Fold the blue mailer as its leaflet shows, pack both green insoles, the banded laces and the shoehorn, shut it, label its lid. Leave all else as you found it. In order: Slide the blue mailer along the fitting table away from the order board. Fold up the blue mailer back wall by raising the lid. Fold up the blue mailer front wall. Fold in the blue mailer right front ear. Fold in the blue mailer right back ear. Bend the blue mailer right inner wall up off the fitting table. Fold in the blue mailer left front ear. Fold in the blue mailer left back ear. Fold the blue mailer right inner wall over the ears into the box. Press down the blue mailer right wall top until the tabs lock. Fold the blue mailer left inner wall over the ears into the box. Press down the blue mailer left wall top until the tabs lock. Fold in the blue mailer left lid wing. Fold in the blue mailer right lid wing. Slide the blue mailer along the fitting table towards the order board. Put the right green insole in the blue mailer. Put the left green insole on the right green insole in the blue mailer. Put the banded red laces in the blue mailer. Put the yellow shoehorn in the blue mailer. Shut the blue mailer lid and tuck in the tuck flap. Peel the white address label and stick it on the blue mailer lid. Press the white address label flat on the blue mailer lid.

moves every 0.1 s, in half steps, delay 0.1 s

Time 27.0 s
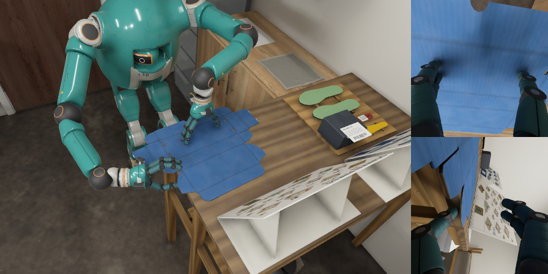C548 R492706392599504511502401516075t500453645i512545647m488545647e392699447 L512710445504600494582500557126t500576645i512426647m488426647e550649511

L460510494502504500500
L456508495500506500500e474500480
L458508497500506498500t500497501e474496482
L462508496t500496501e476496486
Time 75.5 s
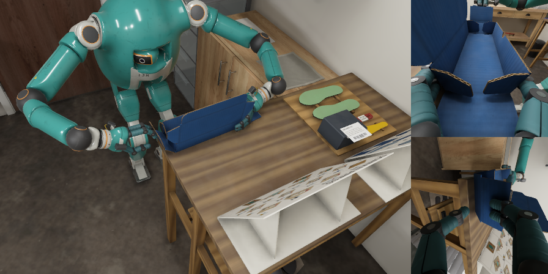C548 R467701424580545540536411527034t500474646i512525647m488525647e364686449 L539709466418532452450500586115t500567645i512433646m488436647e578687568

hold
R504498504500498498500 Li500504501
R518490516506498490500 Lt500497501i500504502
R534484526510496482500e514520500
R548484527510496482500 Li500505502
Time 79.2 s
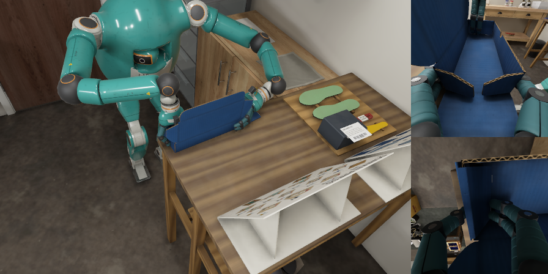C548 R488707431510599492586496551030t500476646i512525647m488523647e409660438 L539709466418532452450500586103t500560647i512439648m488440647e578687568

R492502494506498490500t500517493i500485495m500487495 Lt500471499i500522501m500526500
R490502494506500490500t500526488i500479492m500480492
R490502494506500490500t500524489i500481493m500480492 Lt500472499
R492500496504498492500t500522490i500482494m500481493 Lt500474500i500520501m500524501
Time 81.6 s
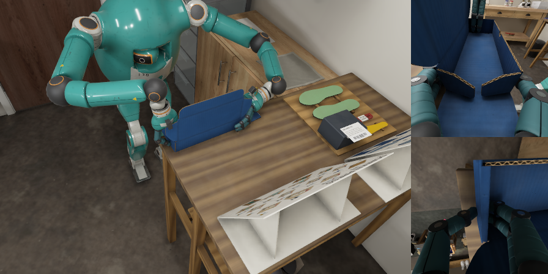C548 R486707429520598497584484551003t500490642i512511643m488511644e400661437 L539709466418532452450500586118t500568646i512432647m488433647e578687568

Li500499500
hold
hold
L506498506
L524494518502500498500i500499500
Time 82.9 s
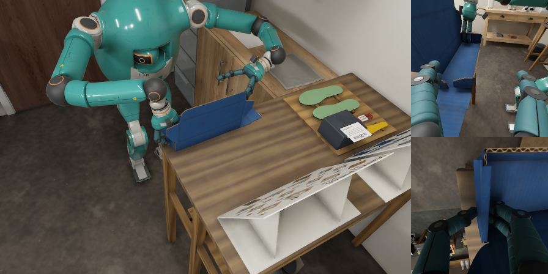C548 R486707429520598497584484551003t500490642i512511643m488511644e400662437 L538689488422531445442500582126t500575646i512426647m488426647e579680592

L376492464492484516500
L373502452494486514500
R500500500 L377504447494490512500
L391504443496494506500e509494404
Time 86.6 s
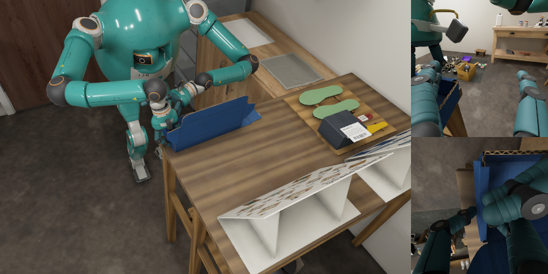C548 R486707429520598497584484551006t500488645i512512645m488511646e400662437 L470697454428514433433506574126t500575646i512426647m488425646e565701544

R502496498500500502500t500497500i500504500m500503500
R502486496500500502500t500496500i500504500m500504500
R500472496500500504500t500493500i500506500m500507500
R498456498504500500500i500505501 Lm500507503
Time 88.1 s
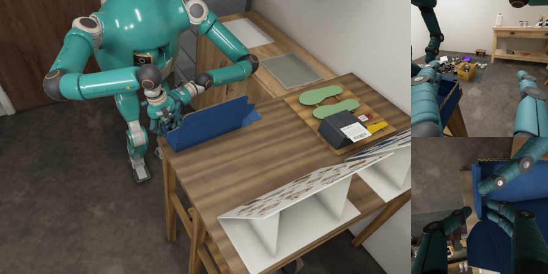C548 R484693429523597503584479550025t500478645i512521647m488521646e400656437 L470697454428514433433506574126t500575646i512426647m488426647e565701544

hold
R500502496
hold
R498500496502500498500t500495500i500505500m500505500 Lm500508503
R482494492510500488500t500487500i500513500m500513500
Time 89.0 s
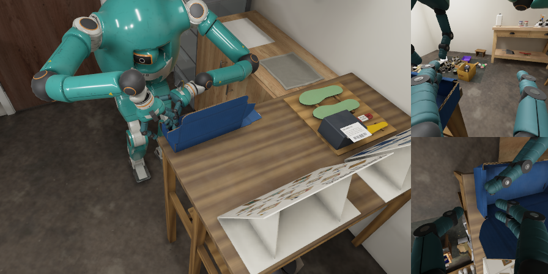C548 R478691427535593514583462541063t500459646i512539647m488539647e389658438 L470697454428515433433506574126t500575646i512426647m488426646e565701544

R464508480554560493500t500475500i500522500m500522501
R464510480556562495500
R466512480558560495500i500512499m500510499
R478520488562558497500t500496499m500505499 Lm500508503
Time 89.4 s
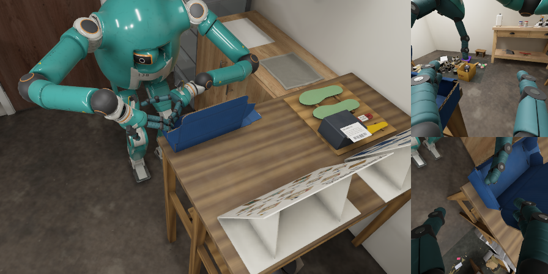C548 R470692424551581531586451486122t500428646i512568647m488569647e377663440 L470697454428514433433506574126t500575646i512426647m488426646e565701544

R492532494564552497500m500505499e466526514
R504542502568546497500t500499500e476534512
R512550508572544495500m500501500
R526552516570538493500m500499500
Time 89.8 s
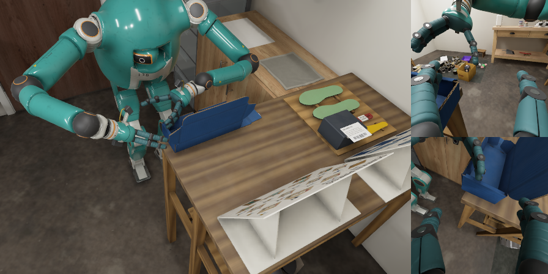C548 R467697423567561542569469434126t500425645i512573647m488575646e369669444 L470697454428514433433506574126t500575646i512426647m488426646e565701544

R538550522562534489500
R552538529540520490500
R560526535518506492500
R558512531504500494500
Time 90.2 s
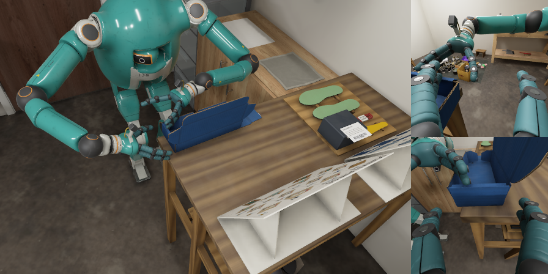C548 R475707429581537546550499413126t500425646i512574647m488574647e368682446 L470697454428515433433506574126t500575646i512426647m488426646e565701544

R544506523e520506494
R524502512 Lm500508503
hold
hold
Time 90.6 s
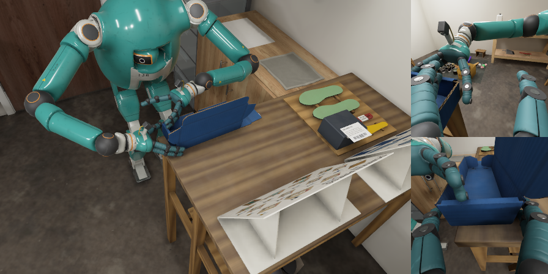C548 R485708434582534547550499413126t500425646i512574647m488574647e373685445 L470697454428514433433506574126t500575646i512426647m488426646e565701544

R500502498
Rt500504500i500496500m500496500
Rt500512500i500488500m500488500
Ri500488500m500488500
Rt500504501i500499501m500499501
Rt500508503i500494503m500495503
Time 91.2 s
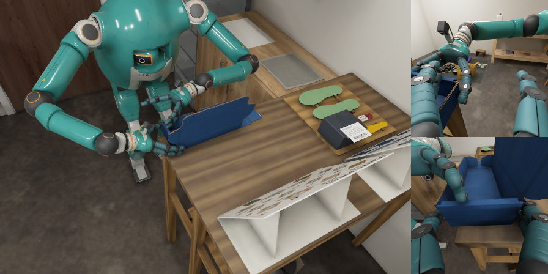C548 R485708434582534546550499413113t500435646i512565647m488564647e373685445 L470697454428514433433506574126t500575646i512426647m488426647e565701544

Rt500519504i500484504m500486504
Rt500531501i500474502m500475502
Ri500475502
Rt500528500m500478501
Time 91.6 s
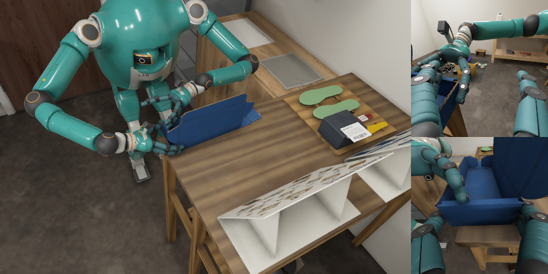C548 R484708434582534547550499413106t500439648i512562648m488561649e373685445 L470697454428514432433506574126t500575646i512426647m488426647e565701544

Ri500481501m500478501
Ri500481501
Rm500478501
Rt500523501i500482502m500479502
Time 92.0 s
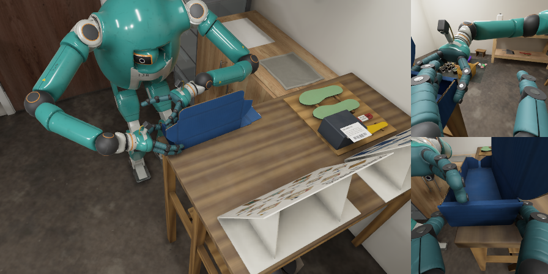C548 R485708434582534546550499413101t500442647i512560648m488560648e373685445 L470698454428515432432506574126t500575646i512426647m488426647e565701544

Rt500520501i500484502m500481502
Rt500518502i500486502m500483502
Rt500516502i500487502m500484502
Rt500515501i500488501m500485501
Rt500514501i500489501m500486501
L500530500
Rt500513502i500490502m500487502 L500514500m500509503
Rt500512502i500491502m500489502 L500496500
Rt500511501i500493501 L500478504
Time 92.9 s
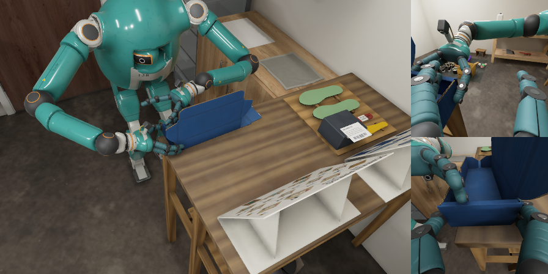C548 R485708434582534546550499413102t500441647i512560648m488560648e373685445 L470697454428516433432505573126t500575646i512426647m488426647e565701544

Rm500490501 L500466510
Rt500513501i500491501m500488501 L500474508m500501501
L500490502m500494498
Rt500516501i500487501m500484501 Lm500493498
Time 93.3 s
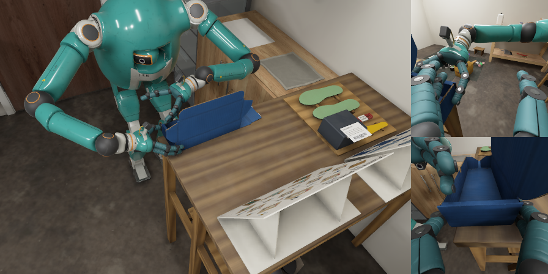C548 R485708434582534546550499413102t500441647i512561648m488561648e373685445 L470692455428518433432498573126t500575646i512426647m488434649e566699543

Rt500514501 L500500500m500494498
Ri500489501m500485501 Le504492500
Rt500512501i500490501m500487501
R500502502t500510501i500492501m500490501 Lm500499499
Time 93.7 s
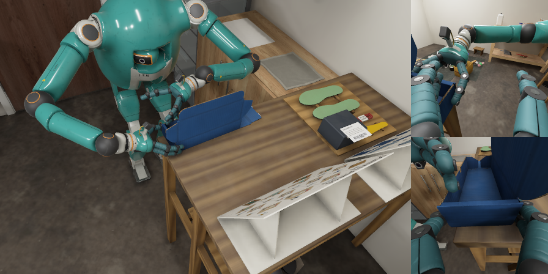C548 R485708434582534546550499413102t500441647i512560648m488560648e373684445 L470692455427518434432497573126t500575646i512426647m488427647e566698543

Rt500508501i500494501m500491501
R498502502t500506501i500495501m500492501
Rt500505500i500496500m500493500
Rt500504500
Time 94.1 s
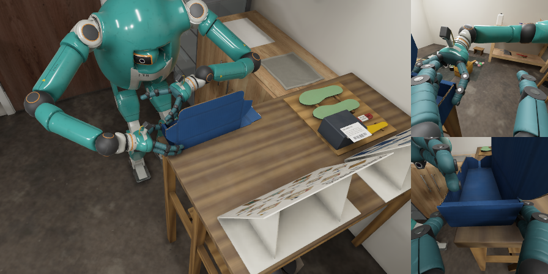C548 R485708434582534546550499413103t500441646i512561647m488561647e372685445 L470692455427518434432497573126t500575646i512426647m488426647e566698543

Ri500496500m500493501
Rt500502501i500498501m500497501 L508496506t500492500i500509500m500509500
Rt500501500i500500501m500500501 L524488518t500488500i500512500m500512500
R488498494500500502500t500499500i500502500m500502500 L544480535500500498500m500512500
R468494484498500504500t500498500i500503500m500503500 L565476553502502492500t500491499i500510499m500511499
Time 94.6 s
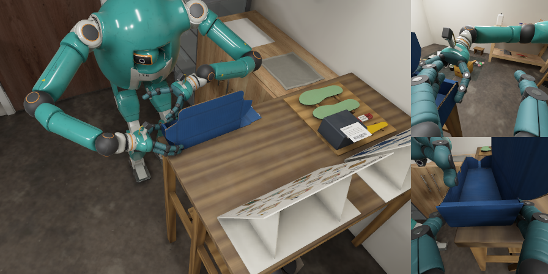C548 R484708434582534546550499413105t500439646i512561647m488561647e372685445 L473691456427518434432497573118t500568646i512434647m488434647e568696545

R444486473494500506500t500496500i500504500m500504500 L581478565504502486500t500493500i500510500m500511500
R422478465490496508500t500491500i500508500m500508500 L591484573504504480500t500494500i500511500m500512500
R424464475472486510500t500492501i500509500m500509500 L597492575502504476500t500494500i500511500m500512500e533406616
R446450503446470511500t500494501i500507500 L601494571500506474500t500493500i500511500m500512500e515444622
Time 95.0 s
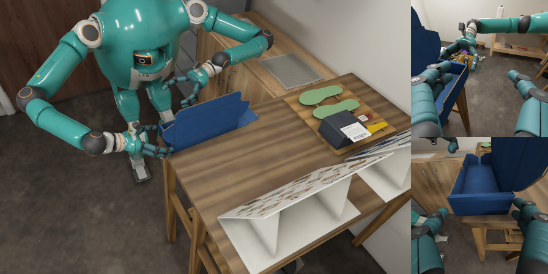C548 R473705429580539546550498414114t500435646i512566647m488567647e366680446 L489687470429526435433502574095t500558646i512445647m488447647e580675563

R470440524430458511500t500494500 L603496567494512472500t500493500i500511500m500512500
R476438532424454511500t500496499i500501500m500501500 L609498561486516468500t500492500i500511500m500512500
R494452530428452513500 L607500555480516468500t500492500i500512500m500512500
R526468528436448519500e558458473 L607500551478516468500t500491500i500512500m500512500
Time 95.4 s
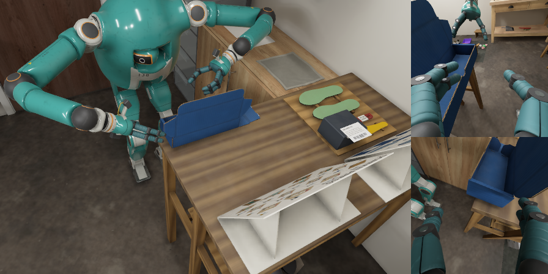C548 R464694432564566540572467439126t500426646i512573647m488573647e363666446 L511686484431538438440519578074t500550646i512458647m488461647e582666588

R556482527442444527500 L611508545478516470500t500491500i500512500m500511500
R574490527444442533500 L614524535476516472500t500491500i500506500m500505500
R582496527444442535500 L614542525472514476500t500489500i500506500m500504500
R584498527444440535500i500501499 L612556515470510482500t500488500i500504500
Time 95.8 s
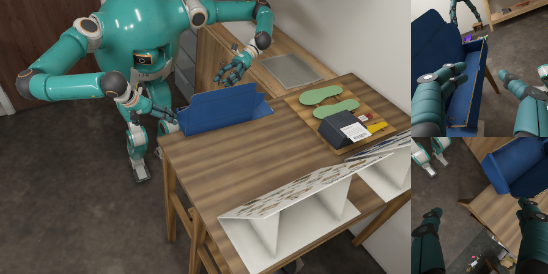C548 R473690437536590525593465490126t500425646i512573647m488574647e382658439 L534688494433543439457544579051t500540646i512471647m488473647e578667603

R588502527448444531500 L600568507470510484500t500495500i500502500m500501500e482588504
R594512527456454527500 L578580499470508484500t500494498i500507498m500506498e482582494
R594530523468468518500e622484525 L552582495472506486500t500497500i500501500m500501500e480576490
R584558517484484508500e592510523 L528572494478504490500t500493498i500505499m500504499
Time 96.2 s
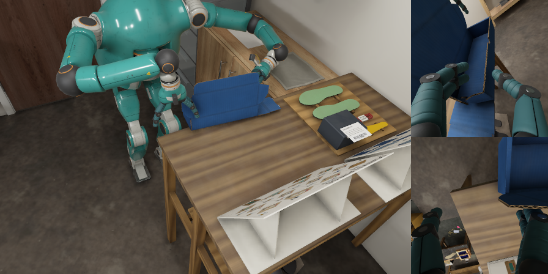C548 R492691443509600497593492537126t500425646i512574646m488574647e414651439 L555701496433537435469566569038t500530646i512475647m488475646e575686605

R566572509e558528517 L512546494486502492500t500485496i500510497m500509498
R536580506 L502522496t500499500i500499500m500499500
R514566502 L500504498498500498500i500496501m500496501
R502550502 Lt500507503m500493502
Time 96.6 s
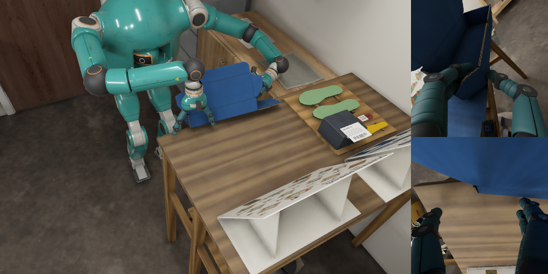C548 R506704445505599491590499544126t500425646i512574646m488574647e429655443 L559712495434533433475575562022t500520643i512482645m488481645e571695603

R500530502 Lt500503501m500496501
R500514500 Lm500499500
Ri500499501 Lt500499500
Lm500501500
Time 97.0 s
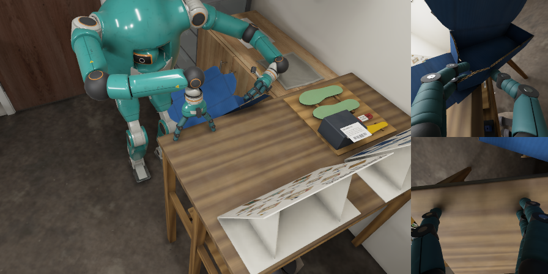C548 R506710445506599491590498544126t500424645i512575646m488574647e428659443 L559712495434533433475575561035t500527646i512476647m488474647e571696603

Lt500499500
Ri500498501
hold
L502500498
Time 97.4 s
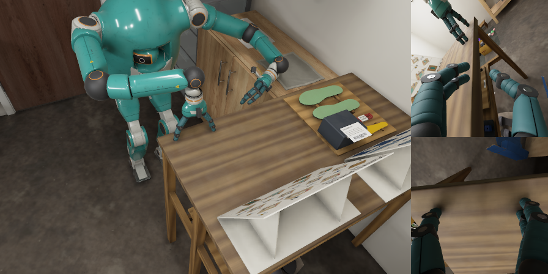C548 R506710445506599491590498544126t500424645i512575646m488574647e428659443 L559712495434533433475575561034t500526646i512476647m488475647e571696603

Rt500502501 L504500498
Ri500497501
hold
hold
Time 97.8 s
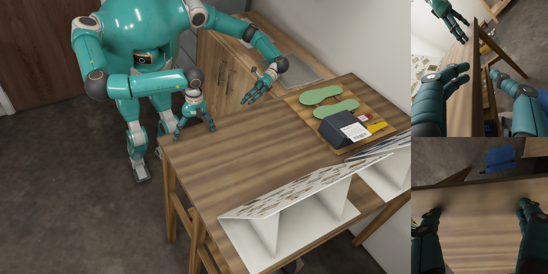C548 R506710445507599491590498544126t500424645i512575646m488574647e428659443 L559712495434533433475575561034t500526646i512476647m488475647e571696603

Ri500497502
Rt500503502
L498500500t500502500i500497500m500498500
R498494500i500496502 L484500508t500510500i500489500m500489500
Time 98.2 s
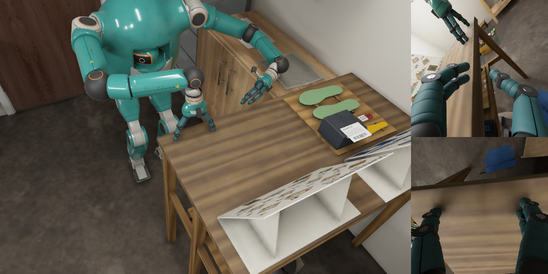C548 R506710445507599491590498544126t500424645i512575647m488574647e428659443 L559712495434533433475575561034t500526646i512476647m488475647e572696603

R498472500t500503501i500496501 L462500520
R488438498 L436502533502504494500m500492500
R472414494t500499499i500501499 L414506539502510486500
R438426489i500503499 L404516523504522468500
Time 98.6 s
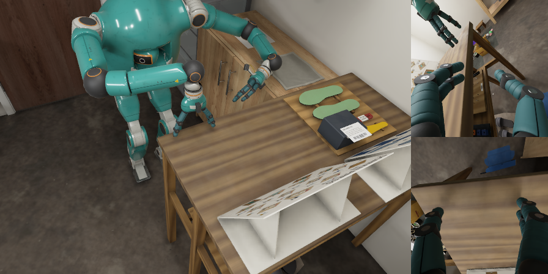C548 R505701445506599491590498544126t500427647i512571648m488574647e428656443 L549712500434536434478575562053t500535646i512466647m488466647e570695609

R404458483498498500500t500498499i500503499e410476477 L406528501505534450500e536444466
R386482479e388486477 L410534485507542438500e547442427
R382490479 L416536481509544434500e535486400
R384490481500498500500 L422534479509544434500e523516378
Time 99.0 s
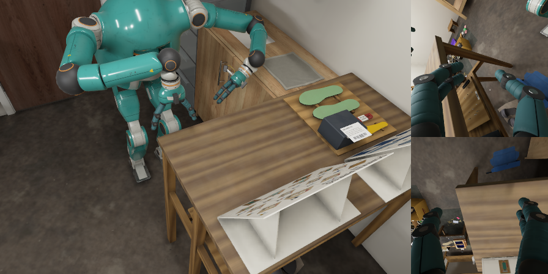C548 R484693441507599490590499544126t500425646i512574647m488574647e411650439 L529719500438563453524572565054t500536646i512465647m488465647e575685604

R386492481498498500500 L424534477507542434500e512522358
R386494481 L422534475507544434500
R382492479 L418536475507544432500
R382490479498498500500 L418534475507544432500
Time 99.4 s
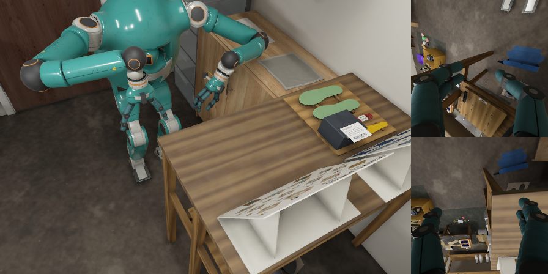C548 R459691437507599488589499545126t500425646i512574647m488574647e385649439 L513727496464590475573544552054t500536646i512465647m488465647e578690574

R382490479 L420534477507544434500
R380490481498498500500 L428530481505538442500e422494337
R382492479 L444524487503528454500e434468375
R384492481 L470516494504518472500e461460424
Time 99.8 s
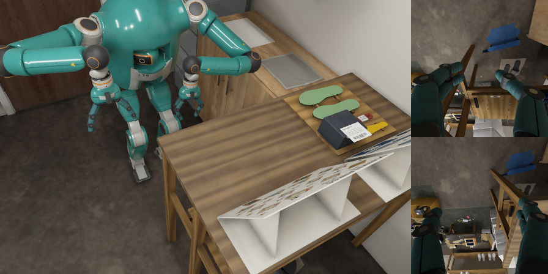C548 R433689433508599486588500547126t500425646i512574647m488574647e359645450 L497734491501599484596504528054t500536646i512465647m488465647e564692535

R382490481498500498500 L490508498e488470468
R384490481498498498500 Le502486494
R390492481498498500500
R410494485
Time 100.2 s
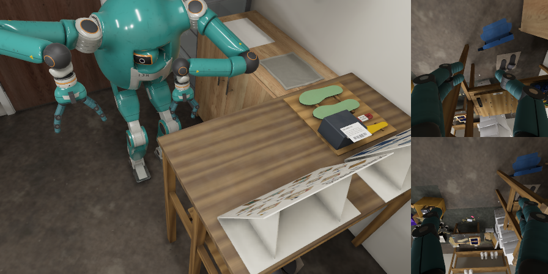C548 R408687428508599485588500548126t500425646i512574647m488574647e339636470 L495736491508599485597495523054t500536646i512465647m488465647e560686525

R432494489
R460496492
L500500500
hold
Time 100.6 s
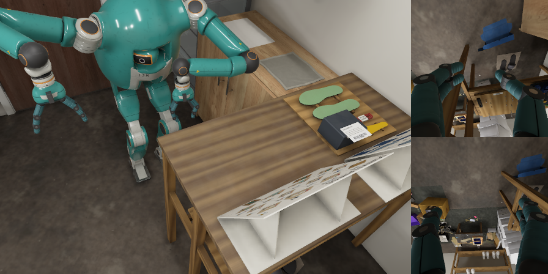C548 R396686426508599485588500548126t500425646i512574647m488574647e333630483 L495736491508599485597495523054t500536646i512465647m488465647e560686525

hold
R500500500
hold
R500498500
L498500502
hold
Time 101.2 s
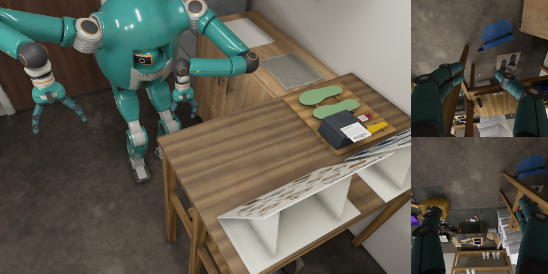C548 R396686426508599485588501548126t500425646i512574647m488574647e333630483 L495736491508599485597495523054t500536646i512465647m488465647e560686525

R500500498
hold
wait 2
L494502498498496504500
L488506496498494508500
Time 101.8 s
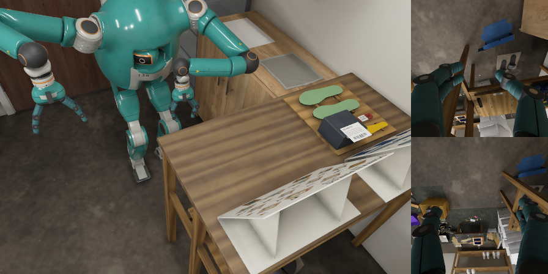C548 R396686426508599485588501548126t500425646i512574647m488574647e333630482 L495736491508599485597495523054t500536646i512465647m488465647e559686525

L480510494498490512500
L472512492496486518500e492532510
L464514490494480522500e490544516
L460516488494476526500e488550518
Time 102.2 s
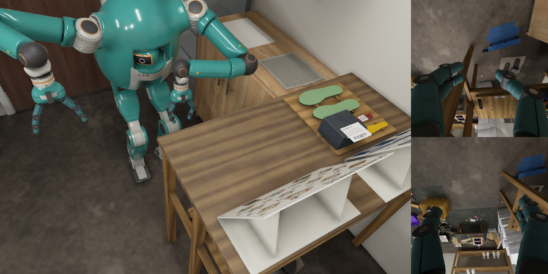C548 R396686426508599485588501548126t500425646i512574647m488574647e333630482 L490738490500599484595504530054t500536646i512465647m488465647e559690526

L456516485494472530500e486554524
L452516483494468536500e482560530
L452512479494462540500e480564536
L452514477497456542500e475572542
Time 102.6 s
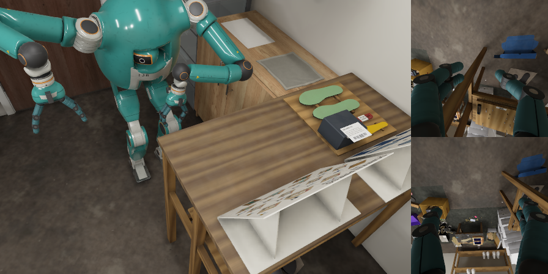C548 R396686426508599485588501548126t500425646i512574647m488574647e333630483 L480741487483596478584526548054t500536646i512465647m488465647e556701531

L456510473499452544500e471572548
L464510470499448548500e467574556
L472510468501444550500e463576566
L486510466503440550500e457572573
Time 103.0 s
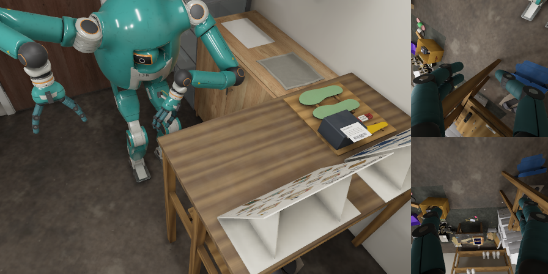C548 R396686426508599485588501548126t500425646i512574647m488574647e333630482 L471743481462587467549549572054t500536646i512465647m488465647e549717541

L500512464505436552500e451568581
L516520468507432552500e447566589
L530526472507430550500e443558591
L546534477509428548500e437552597
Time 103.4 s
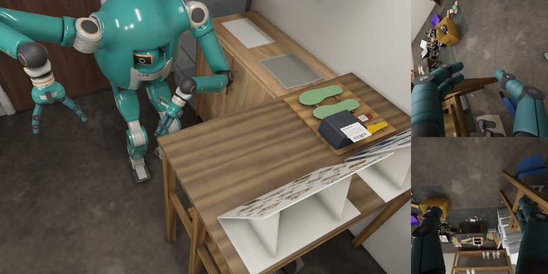C548 R396686426508599485588501548126t500425646i512574647m488574647e333630482 L470746473452572449491554584054t500536646i512465647m488465647e539731558

L562542485509426546500e433542599
L576554499511426544500
L584562515510428540500
L592570529510428536500e423514599
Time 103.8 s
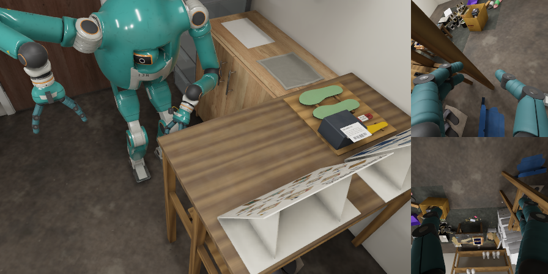C548 R396686426508599485588501548126t500425646i512574647m488574647e333630482 L483755470462561430433534566054t500536646i512465647m488465647e526741578

L595576545510430532500e425504595
L595578563510432526500e425496591
L595580579510434522500e425490587
L589578591510438520500e427484579
